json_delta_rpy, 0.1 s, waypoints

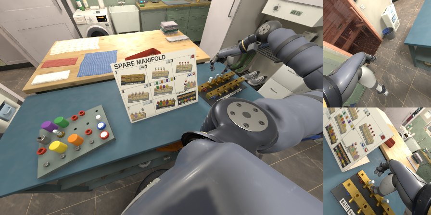R 251 -650 175, 0 -1 -100, 99 13 0, 38, tips 15 20 125, 24 73 125, 6 74 125, -9 40 66, -21 39 60. L 297 558 239, 0 0 -100, -88 -48 0, 96, tips 15 12 123, 21 -106 124, 4 -106 125, -12 -107 122, -28 -104 102. Base. Head -45 52. Camera 102 -53 522, 43 -43 -79, -71 -70 0

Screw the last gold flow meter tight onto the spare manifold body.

{"right": {"position": {"x": 5.1, "y": 66.3, "z": 10.0}, "rotation": {"roll": 0.8, "pitch": 0.1, "yaw": 14.0}, "thumb": {"thumb_x": -0.2, "thumb_y": 0.1, "thumb_z": -0.4}, "index": {"index_x": 0.2, "index_y": 0.8, "index_z": -0.8}, "middle": {"middle_x": 0.0, "middle_y": 0.1, "middle_z": 0.0}, "little": {"little_x": -0.3, "little_y": 0.5, "little_z": -0.7}}, "left": {"position": {"x": -0.5, "y": 0.3, "z": 0.2}, "rotation": {"roll": -0.1, "pitch": 0.1, "yaw": -0.5}}, "base": {"forward": -0.1, "left": 0.0, "turn_left": 0.0}, "head": {"pan": 0.2, "tilt": 0.0}}
